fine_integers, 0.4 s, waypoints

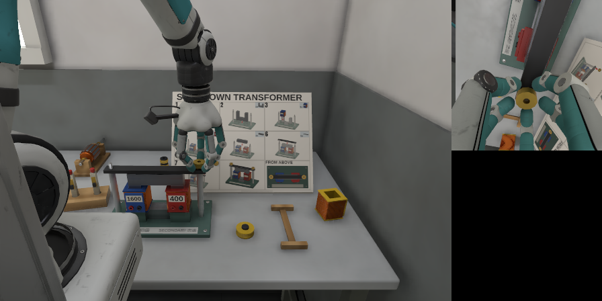R 423 -175 168, 0 -1 -100, 80 -61 0, 34, tips 0 -25 146, 24 -7 147, 15 20 147, -15 20 146, -24 -8 147. Base. Camera -178 -231 486, 90 -1 -43, 0 -100 1
42329,-17456,16815,28079,13925,-100,3381,0,-2532,14643,2354,-729,14675,1463,1992,14667,-1453,1995,14640,-2400,-755,14686,0,0,0

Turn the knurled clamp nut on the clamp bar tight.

42356,-17425,16822,19858,24235,-58,3283,0,-2464,14650,2329,-729,14686,1419,1943,14617,-1476,2014,14653,-2352,-741,14604,42,6,2
